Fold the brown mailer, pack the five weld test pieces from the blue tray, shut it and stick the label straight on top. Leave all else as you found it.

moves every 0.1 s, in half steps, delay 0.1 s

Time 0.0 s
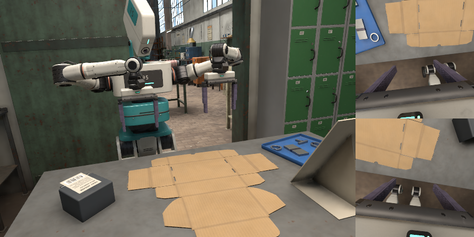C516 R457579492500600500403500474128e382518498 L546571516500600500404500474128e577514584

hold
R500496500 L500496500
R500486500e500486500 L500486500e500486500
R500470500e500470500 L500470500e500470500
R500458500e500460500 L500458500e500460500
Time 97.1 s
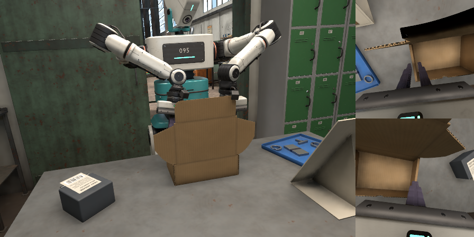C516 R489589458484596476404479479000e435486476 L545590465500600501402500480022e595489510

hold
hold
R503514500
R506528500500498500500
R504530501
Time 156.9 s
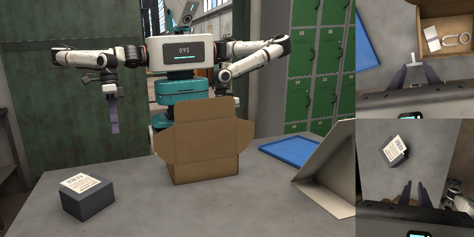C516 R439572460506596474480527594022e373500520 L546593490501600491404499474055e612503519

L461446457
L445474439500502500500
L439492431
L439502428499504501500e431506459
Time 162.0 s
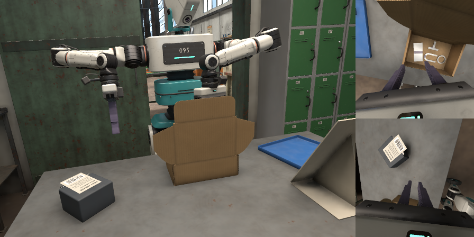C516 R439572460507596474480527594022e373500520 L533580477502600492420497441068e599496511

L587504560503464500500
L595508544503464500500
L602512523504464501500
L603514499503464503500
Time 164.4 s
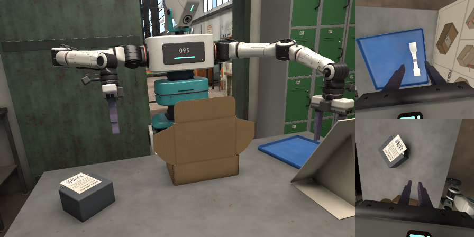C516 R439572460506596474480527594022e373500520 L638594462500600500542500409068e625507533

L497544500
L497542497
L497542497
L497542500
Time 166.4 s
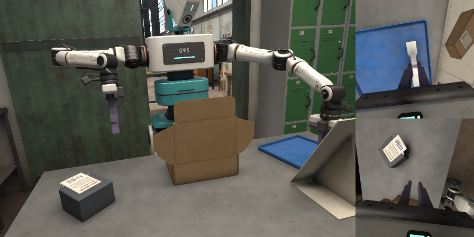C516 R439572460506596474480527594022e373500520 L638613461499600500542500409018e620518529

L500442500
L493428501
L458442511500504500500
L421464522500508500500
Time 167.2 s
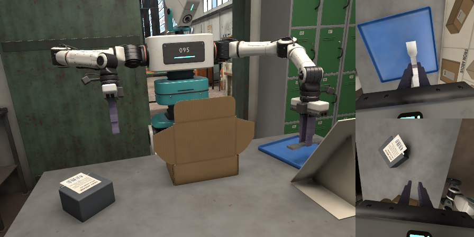C516 R439572460506596474480527594022e374500520 L618596467500600499535499406018e628505538

L401474528501512501500
L400474527501512501500
L400474527501512501500
L400474527501512501500
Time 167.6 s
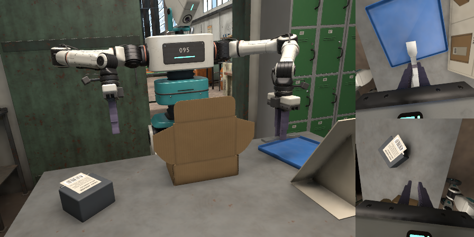C516 R439572460506596474480527594022e374500520 L596590473500600500526500404018e628501538

L401476528500510500500e482480476
L401476528499510501500e476478470
L400476524501512501500
L398478517501512501500
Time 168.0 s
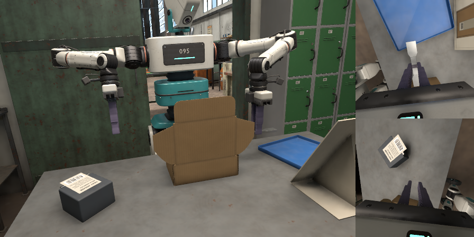C516 R439572460506596474480527594022e373501520 L574585479500600499518499402018e624498532

L398484505501512501500
L397490493500512500500
L398496477500512500500
L403502464499512501500
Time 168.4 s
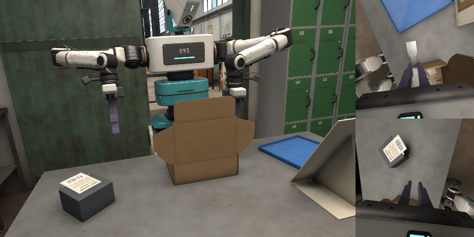C516 R439572460506596474480527594022e373501520 L552582481500600500509500400018e613496520

L407506452499510501500
L410510449499510501500e411510450
L410510446499512501500
L417510450499512501500
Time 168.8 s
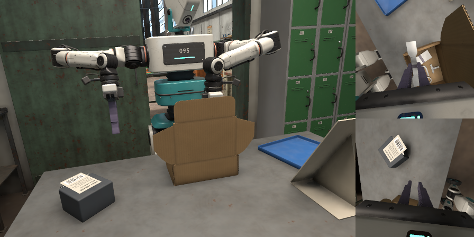C516 R439572460506596474480527594022e374500520 L531583471500600501501501400018e594498508

L449504469
L483500489
L501498499
hold
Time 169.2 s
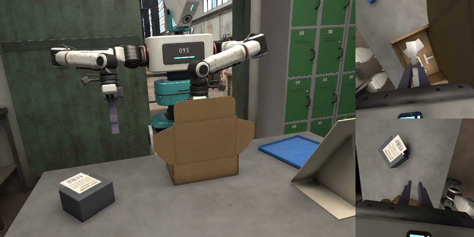C516 R439572460506596474480527594022e374500520 L519585465500600500495500400018e581501503

hold
hold
L501520499
L499544499
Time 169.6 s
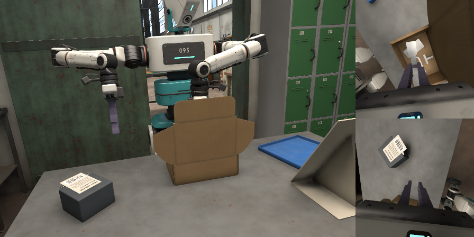C516 R439572460506596474480527594022e373500520 L519585465500600500496500400018e581501503

L499562499
L500568500
L500570500
L500568500
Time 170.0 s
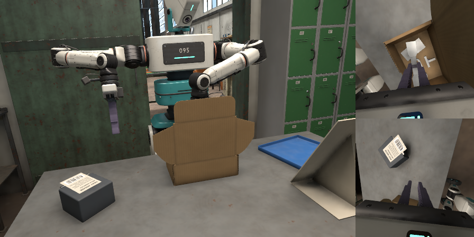C516 R439572460506596474480527594022e373500520 L519598464500600500496500400018e580508503

L500552500
L500530500
L500514500
L500506500
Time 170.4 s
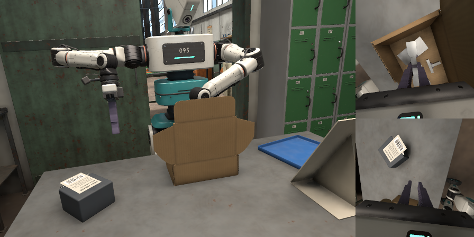C516 R439572460506596474480527594022e373500520 L519609464500600500496500400018e577515503

hold
L499498501500498500500
hold
L500498500
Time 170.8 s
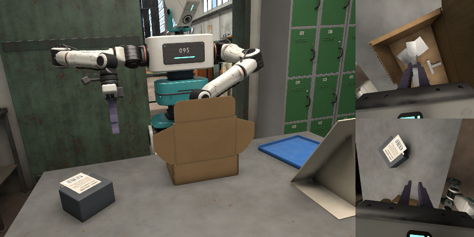C516 R439572460506596474480527594022e373500520 L519611464500600500496500400018e577516503

R504496499500500500478 L500500500500500500512
R523478494
R544460490 L500494500
R554452486 L501460501
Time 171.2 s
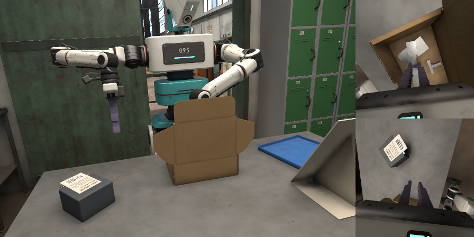C516 R441570459507596474480527594022e374499518 L519611464500600500496500400018e577516503

R554450486 L500420500
R555450487 L500404500
R552452487501500501500 L501404501500500500500
R554452486e543456461 L508404509494502500500
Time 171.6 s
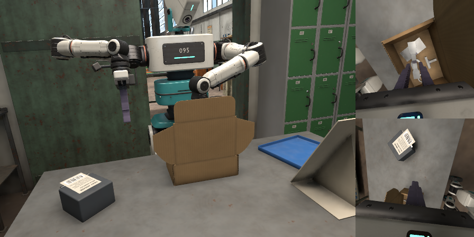C516 R453559456506596474480527594000e382491507 L519596464500600499496499400030e580508503

R554452486e544456465 L521406516487502501500e544432519
R555452487e545458469 L551424520484502501500
R557454486 L581446519486504500500
R561458485 L598462516487504501500
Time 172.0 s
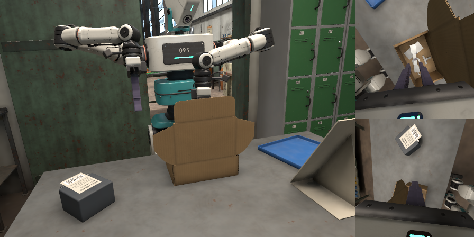C516 R465548453505597475480526594000e392481499 L524577467499600491495491401030e591494507

R562464483501498499500 L603470513486502503500
R564468482 L605474514486502500500
R567472482 L603476513486502500500
R569478482 L603478505486502500500
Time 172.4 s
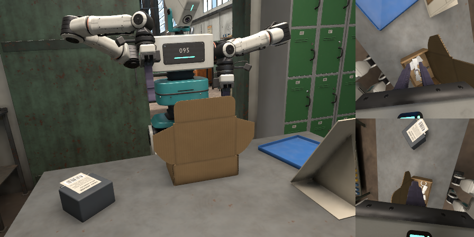C516 R478540449506597476479525595000e404475492 L547569470497598479493479402030e613490521

R569484482 L600478490486502500500e562498579
R569490479500500500500 L582486458486504500500
R569494479 L557494424484502501500
R571498478 L527504403484502501500
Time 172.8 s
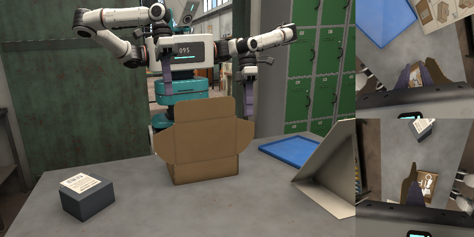C516 R494536445505597476479524595000e419471486 L567564467496595468491468406030e626491537

R571498478e571492486 L506508395483502500500
R569496479 L496510391483502500500
R565496483 L493510400483502500500
R541500490500498500500 L495506438
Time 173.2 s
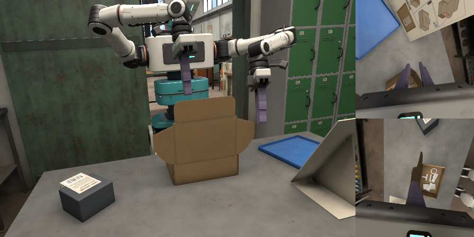C516 R509535440505597476479524595000e435470482 L571566445494590457490457410030e622494531

L496502479
R500498500499500499500
hold
hold
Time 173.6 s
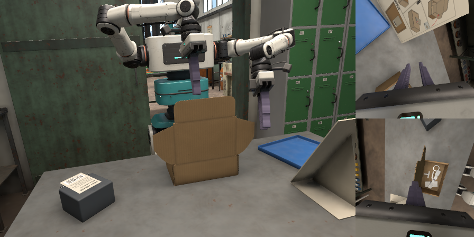C516 R515535439505597477478524595000e441470481 L570567437494588454489453412030e620496527

hold
R500500497
L500500500
L501502499
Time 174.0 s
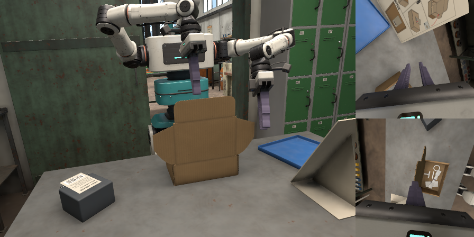C516 R515535439506597476479524595000e441470482 L570567437494588453489453412030e620496527

hold
L500500500
hold
R501506499 L500500500500500500540
R501516496500502500500 L500500500500500500540
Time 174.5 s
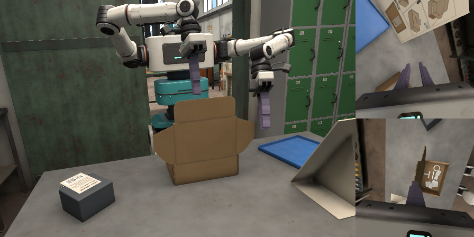C516 R515535439506597476478524595000e441470481 L570567437494588453489453412030e620496527

R500522494 L500500500500500500540
R500522494500502500500 L499500499500502500540
R499516504
R494514523
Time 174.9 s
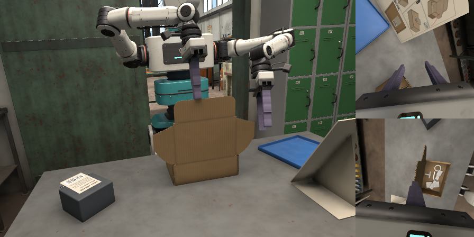C516 R515539438505597476480525595000e441472481 L570567437494588453489453413073e620496527

R491518534500500500500
R491526537497500500500
R493534530497500500500
R496542516500498500500
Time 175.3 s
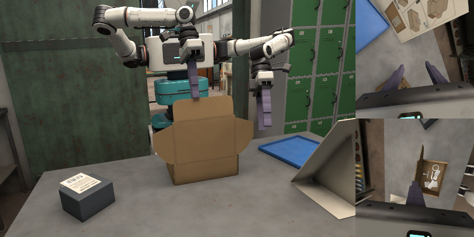C516 R513539444506596472481529594000e438470482 L570567437494588453488453413073e620496527

R496548518499498501500 L501502496
R491550537492500500500
R489546548484500496500e480490508
R489550551484500496500 L500498500
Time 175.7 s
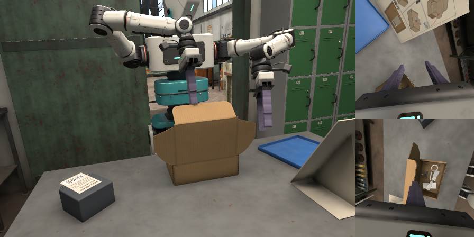C516 R512547451507594466481535592000e435471482 L570567437494588454488453412073e620496527

R491562537484500499500
R496572516484500499500
R499574499486500497500 L500502497
R501570484487500496500
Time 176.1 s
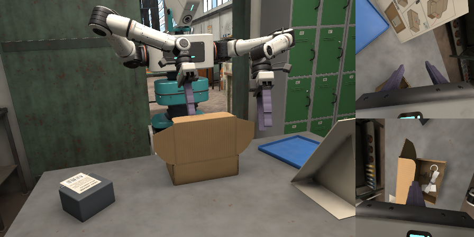C516 R511560457509588454482547586000e435471482 L570567437494588453488453413073e620496527

R504562470486500497500
R507550459487500499500
R503526480492500500500
R493498527e506490503
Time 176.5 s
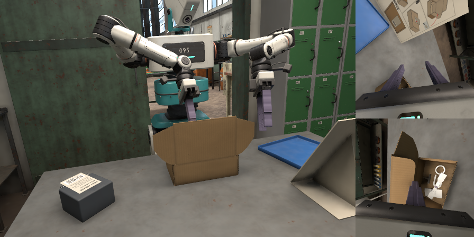C516 R512571450512583446483556581000e439479478 L570567436494588453488453412073e619496527

R486468557500500500500e496470513
R486442559e489456520 L500500500500502500500
R490446544
R496472521
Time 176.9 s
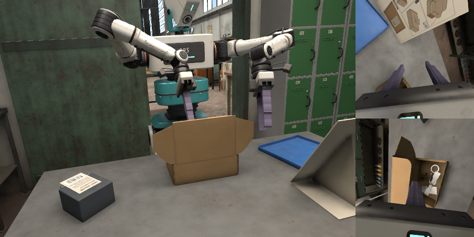C516 R510563461512583445483556581000e438474480 L570567436493588454488453413073e619496527

hold
hold
hold
R500498500
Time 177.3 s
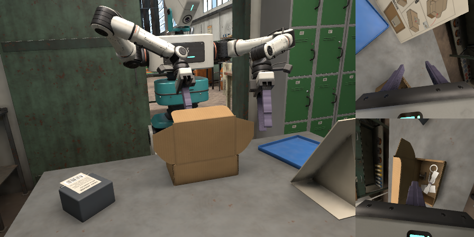C516 R509561463512583445483556581000e437471481 L570567436493588454488453413073e619496527

hold
R486500497500498500540 L499500501
R449502494501494501540 L499500504
R417502490504488501540 L499498507
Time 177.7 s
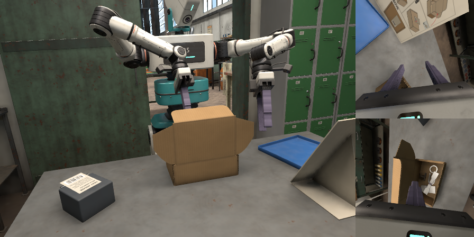C516 R507561462512583446481556581000e435471482 L570567437493588454488453413073e620496527

R401504480504486501540e370512536
R400504470504488501540
R404504469504488501530e367548556
R404504466504486501500e370576565
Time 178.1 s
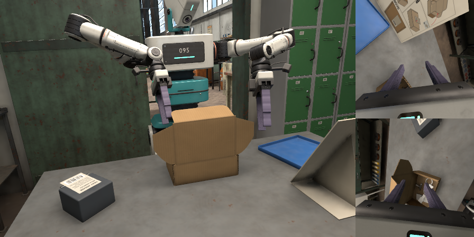C516 R486562457517585450473553580074e409474489 L570567437493588453488453413073e620496527

R405506456503488503500e392574568
R421508440503488503500e432558554
R456510419503488503500e477530517
R490510405503488503500
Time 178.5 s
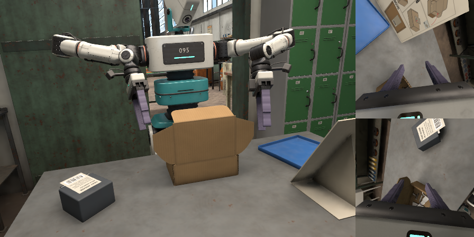C516 R467563446521586454465551579074e385489503 L570567437493588454488453413073e620496527

R522512402503488503500
R541512405503486503500
R550510408503486503500
R550508428501490501500 L494502500
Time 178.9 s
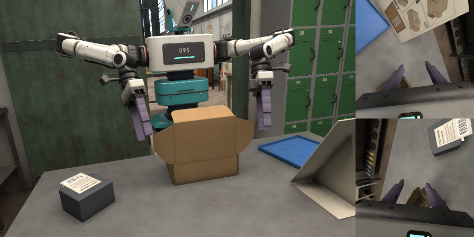C516 R472566425524588459456547576074e394489495 L570567437493588454488453413073e620496527

R543504472500494500500 L480502503e493494493
R533500504 L472500506e489492489
R520498514 L476498507e493494493
R510500516 L484500510
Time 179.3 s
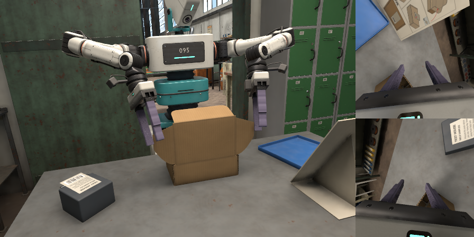C516 R480567419525589460453547575074e403489487 L566567438494588453488453413074e619495526

R510500521 L482500515
R510502530 L479502524
R511502542 L473502532
R515504550 L467502538
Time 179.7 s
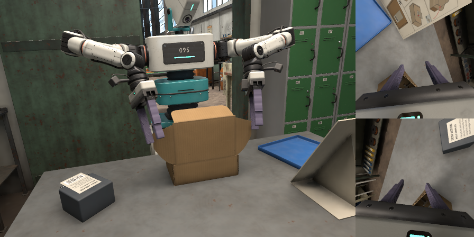C516 R480567424524589460452546574074e402488488 L564567442494589454487453412074e619495527

R521504552e493492507 L460504539
R521508550503504494500e499492504 L462508535500496506500
R520510540510508487500 L467510527504492516500
R520510531518512482500 L470510518507488524500
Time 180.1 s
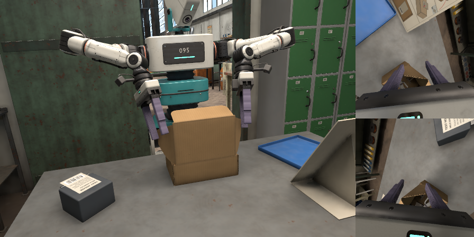C516 R483568435526588461455547576074e400487490 L557568451492588454489453412074e620494528

R523510526520514480500 L470510513510486527500
R524510521518514479500 L470510510510486527500
R524510516517514480500 L473508504508486525500
R523508511518512482500 L475508500507488524500
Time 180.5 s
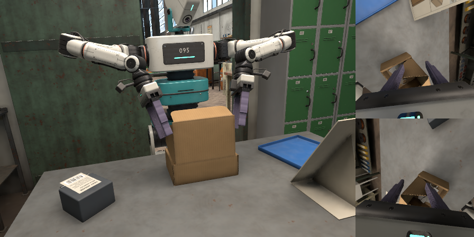C516 R488570440535589470469541586074e398490490 L551570453480589459507459409073e621498529

R521506507517510483500 L479506499506490523500
R514506503511510486500 L486506497506492517500
R507502501 L493504499503494508500
hold
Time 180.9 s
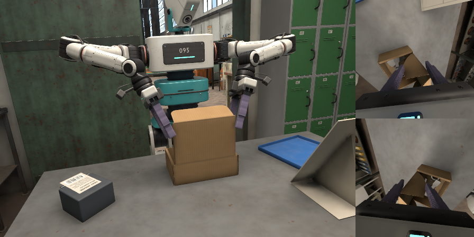C516 R491571441543587476481535592074e398493490 L547571453470587461519466408074e622502529

hold
R503498500500498500481 L497498500500502500481e499492499
L497496500500500500500
R501498499
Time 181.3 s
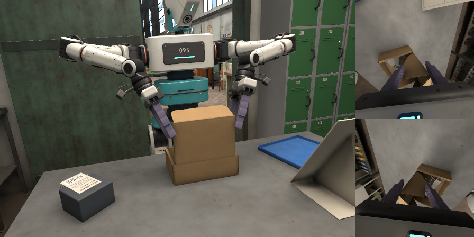C516 R492571441543587477480535592074e398493490 L547571453470587461520466408074e622501529

R500500503 L499498501
R497502517 L496502516
R493506533499500499500 L493506533497500500500
R490514547 L489516548
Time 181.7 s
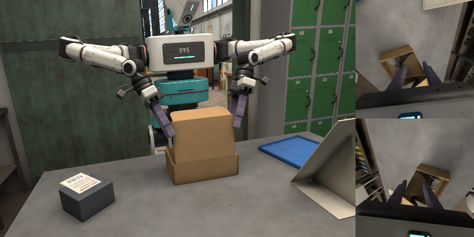C516 R491571443543587476480535592055e397493491 L546571455470587460520465408055e622501530

R490524555497500500500 L486524557
R490530552499496501500 L487532552501506499500
R490530544500488503500 L490534544501512496500
R490524535501480507500e496502504 L491526537503520494500
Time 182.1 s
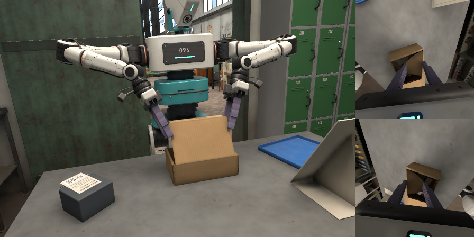C516 R489576454544587476478537590055e392495494 L544576466470587460517464408055e625503533

R491518528503472508500e504494499 L494518531506528494500e503494500
R494510523501468510500 L497510525507530493500
R496504516501472510500 L499504518506528492500
R496502510501482507500 L499502510503518494500
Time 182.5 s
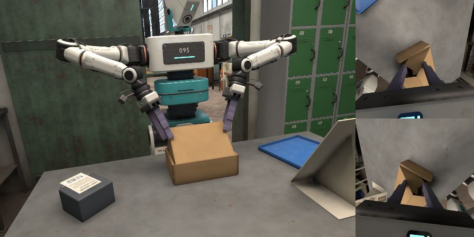C516 R487580460542590485457534584055e392495495 L543579472468589469497466406055e626502534

R499500504
hold
hold
R497476520497500500500
R491454540496502501500
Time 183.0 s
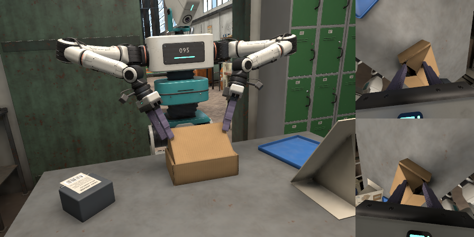C516 R487580461541590488452533582055e393495494 L543580473467590471491467406055e625502533

R489466545496502501500
R487494547497500500500
R486506548497500500500
R490508549499502501500e489502514
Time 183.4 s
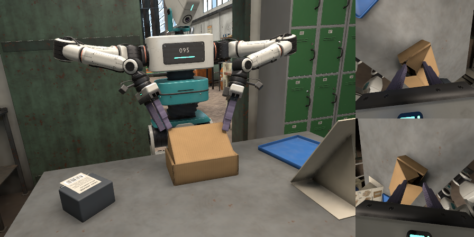C516 R485573470540590484453535581055e387494500 L543580473467590471491467406055e625502533

R507510547499506504500
R524514544499510507500
R534516543499514507500
R535514541499514507500
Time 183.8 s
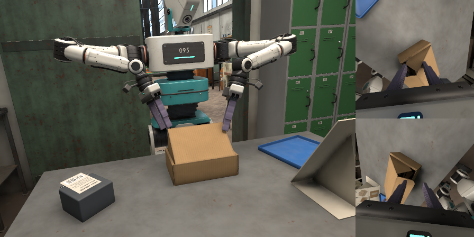C516 R486576480537591481455535582055e389493498 L543580473467590471491467406055e625502533

R541514533499514510500
R548514526499516510500
R552516521500516508500e609494442
R548516517500514508500
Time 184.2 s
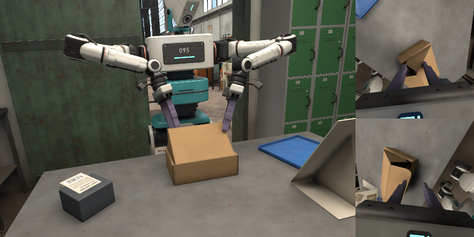C516 R495579488528593476462534586055e408492484 L543580473468590471491467406055e625502533

R530518507
R511522494 L500502503
R501528484 L499502504501500499500
R503532480500500500500 L500504506
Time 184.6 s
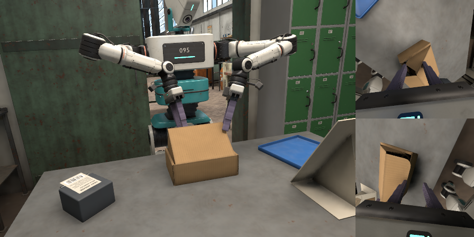C516 R502583489523594474467532589055e423493477 L543580473467590471491467406055e625502533

R504530473 L499504504
R507528470 L499504504501500499500
R507526470 L499506507
R506520477 L499510507500500497500
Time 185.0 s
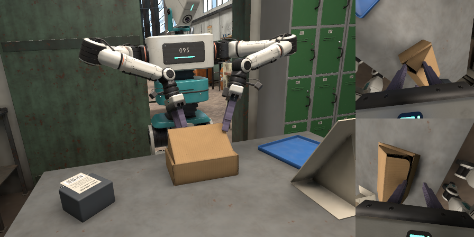C516 R503590484523594474467532589055e423498477 L543580474468590472491467406055e625502533

R503514492 L497514511501498496500
R500510503 L494518517503498494500
R499504507 L491524520504496493500
R497498508e503496500 L491526517503494492500
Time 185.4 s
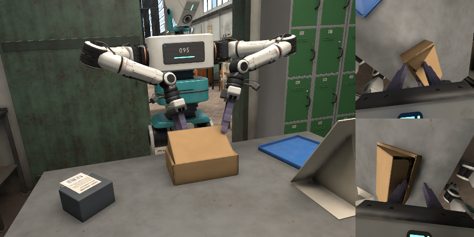C516 R504593482523594474467532589055e423500476 L542582476471591471491468406055e624503532

Re503494500 L493516513
R499498501
hold
hold
